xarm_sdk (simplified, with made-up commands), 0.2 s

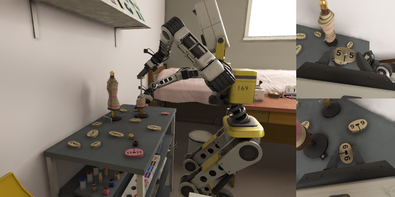R 558 -171 18, 39 59 -71, 84 -54 0, 40. L 496 -67 274, 71 -1 -71, -1 -100 0, 70. Base. Camera 128 1033 391, 27 -93 -23, -96 -28 0
right.set_servo_cartesian([558.1, -171.2, 18.1, 179.8, -45.0, 57.3])
right.set_gripper_position(310)
left.set_servo_cartesian([496.2, -66.8, 274.2, 179.8, -44.9, -0.2])
left.set_gripper_position(537)
base.move(0.0, 0.0, 0.0)

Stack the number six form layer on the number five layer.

right.set_servo_cartesian([558.1, -171.5, 18.1, 179.7, -45.0, 57.3])
right.set_gripper_position(294)
left.set_servo_cartesian([496.2, -66.7, 227.8, 180.4, -44.8, -0.7])
left.set_gripper_position(525)
